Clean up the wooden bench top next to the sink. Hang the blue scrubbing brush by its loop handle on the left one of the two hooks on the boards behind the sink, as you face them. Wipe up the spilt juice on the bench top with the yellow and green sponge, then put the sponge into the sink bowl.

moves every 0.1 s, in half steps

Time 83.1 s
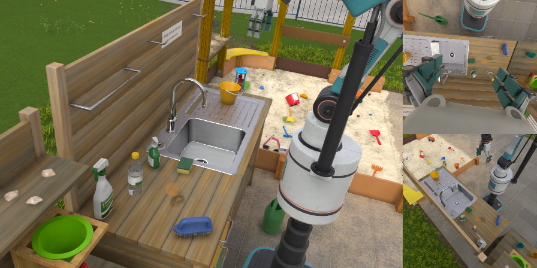C532 R565604613500600500455500411120e672558559

R504498501
R504500499
R504508499e500512500
R504520499e500524500
R504530501e500534500
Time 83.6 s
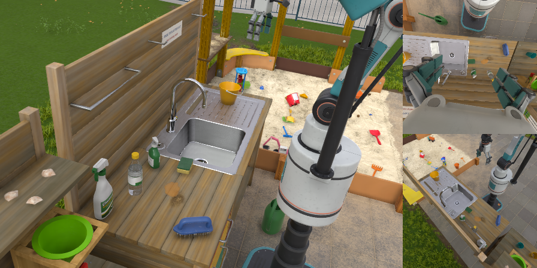C532 R565608613500600500455500411120e672560559

R504538501e500538500
R504548501e502542499
R504550499e502542499
R504542499e502542500
R502536499e500540500
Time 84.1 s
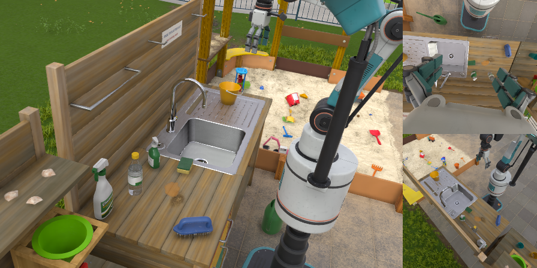C532 R565621613500600500455500411120e672571559

R502538500e500540500
R504536501e500540500
R504536501e500540500
R504538499e500540500
R504538499e500540500
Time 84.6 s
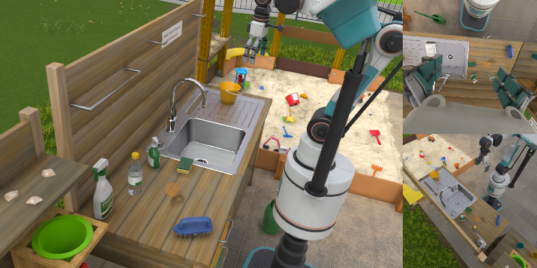C532 R565632613500600500455500411120e672583559

R504538499e500540500
R504538501e500540500
R504536501e500540500
R502536500e500540500
R502538499e500540500
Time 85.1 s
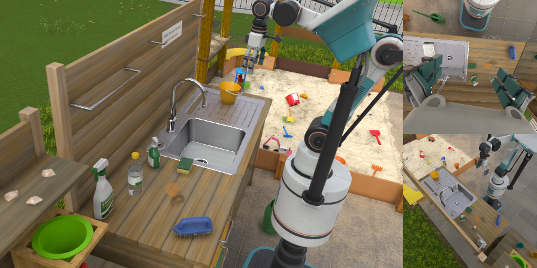C532 R565643613500600500455500411120e672594559

R504536499e500540500
R504536501e500540500
R504536501e500540500
R504532501e500540500
R504524499e498538500
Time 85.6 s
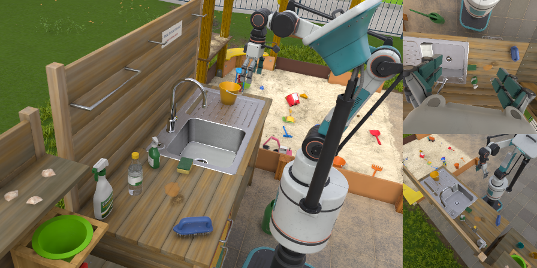C532 R565653613500600500455500411120e672605559

R502512499e500524500
hold
hold
R504500501
hold
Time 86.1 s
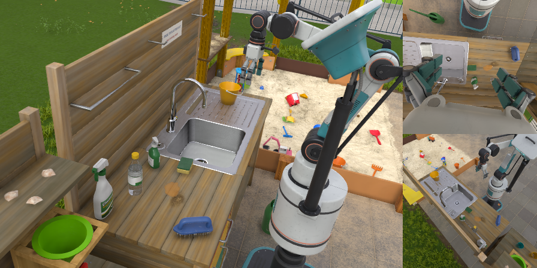C532 R565654613500600500455500411120e672608559

hold
R499512496498500501500
R492528492498498501493
R481546485495496503500
R472564479493496504487
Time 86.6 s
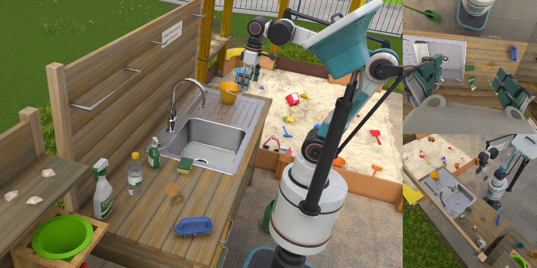C532 R562662611499600497457497410116e672608560

R467578475491494504500
R463586474489492503492
R461590474488494505500
R462590472488494505494
R464588470488494505500
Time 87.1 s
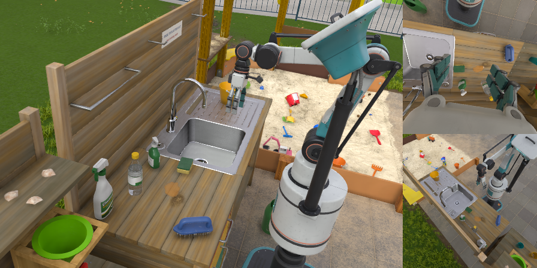C532 R551687603496599487463486408095e665605565

R464588472488494505494
R463586474488494505500
R465582475489494503497
R471570478491496504500
R476556481493496504496
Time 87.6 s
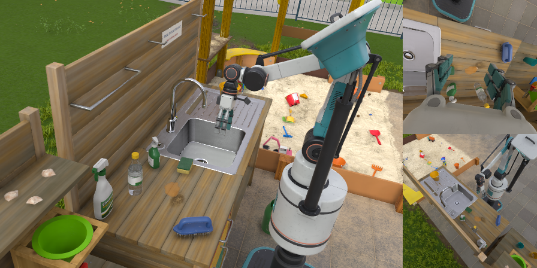C532 R541710596493597477468476408082e649603572

R478554480493496502500
R473558475491494502495
R469566461491492504500
R466570448489490503496
R465564433487486503500
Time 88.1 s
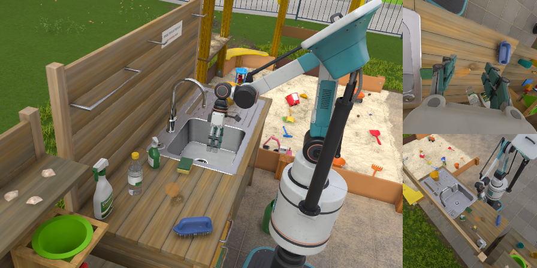C532 R532729585493594468476467409071e631604578

R466556423487484503497
R470546416487484503500
R471538410487482501497
R472532406487480501500
R474530407487480503497
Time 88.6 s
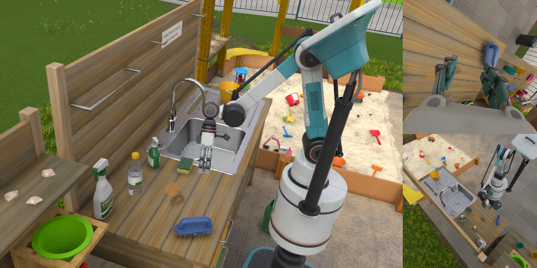C532 R523742560499590456492456410062e610608578

R474528407487480503500
R473528404487480501497
R473530404487482501500
R474530407487482501500
R476524415487482501500
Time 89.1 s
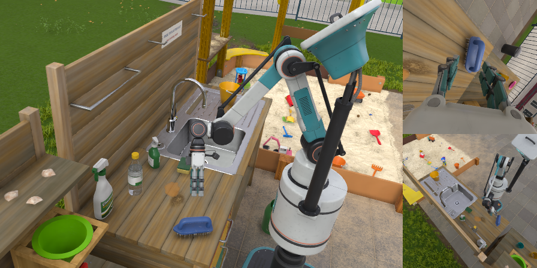C532 R515751534507585447508447416058e592616572

R479520429489486501497
R486514449493490502500
R492508467495492503500
R496500483
hold
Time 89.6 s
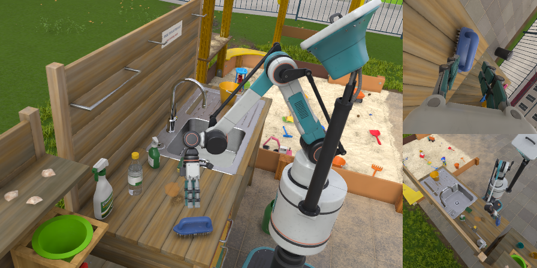C532 R512754523510582444515443419055e584622567

hold
hold
hold
hold
R503494503
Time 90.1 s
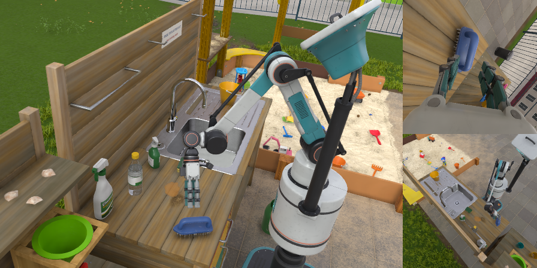C532 R512754524510582444515443419055e584622567

hold
hold
hold
R504508493
R506518485
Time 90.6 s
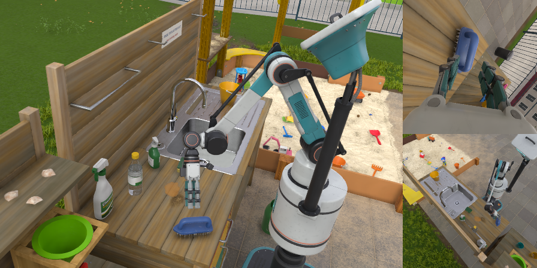C532 R512756523510582444515443419055e584622567

R507530479
R510536476
R508534475
R507530479
R504524483
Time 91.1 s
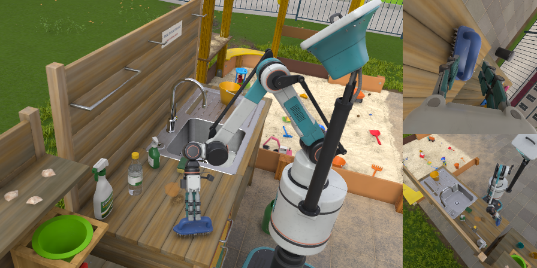C532 R514765516510582444515443419055e577627563

R506518485
R504510493
hold
hold
hold
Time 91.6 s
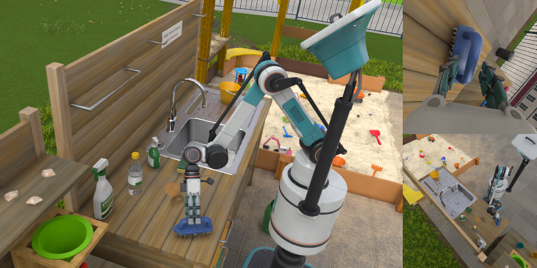C532 R514768515510582444515443419055e575629562

R502496500500500500460
R502496500500500500460
R504496501500500500460
R504496501500500500460
R502498500500500500476
